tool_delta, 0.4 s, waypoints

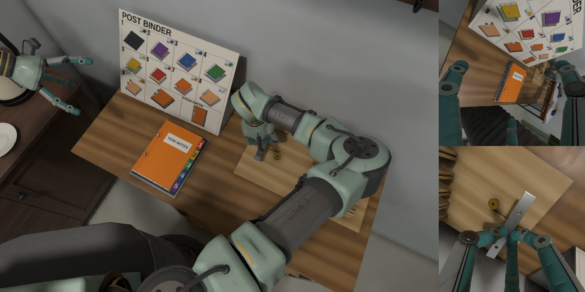R 114 786 361, 22 97 2, -87 19 45, 4, tips 0 -18 145, 5 4 146, -5 4 146. L -422 632 466, 70 71 12, 57 -65 50, 142, tips 0 82 147, 71 -41 147, -71 -41 147. Base. Camera 866, -2 92 40, 100 3 0

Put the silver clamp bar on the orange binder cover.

R572650450508495490513t500520489i475485478m525485478 L500500500 B500500500
